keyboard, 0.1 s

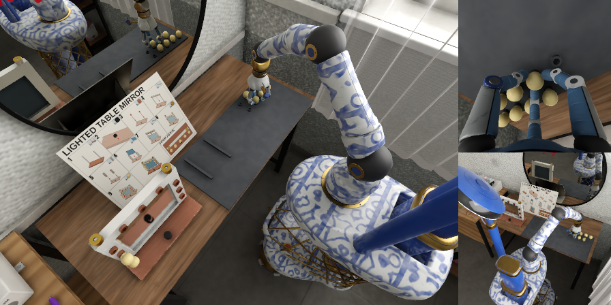R 124 865 791, 0 100 0, -97 0 24, 28, tips 0 -21 147, 19 11 147, -19 11 147. Base. Camera 905, 0 86 51, 100 0 0

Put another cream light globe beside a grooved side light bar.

> x15 thumb 0 4 -1 index -5 -2 -2 middle 5 -3 -2
